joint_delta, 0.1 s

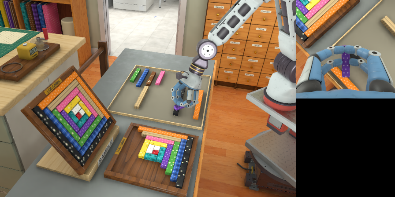R joints 15 19 121 26 17 49, 855 -108 71, 43 2 -90, 5 -100 1, 0, tips 18 -9 130, 18 4 130, -18 16 131, -18 -16 131. Torso joints 290. Base. Camera 1444 629 758, -42 -70 -58, -87 50 2

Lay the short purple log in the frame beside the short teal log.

R442534444297494821500t500501499i500498498m500496498r500504498
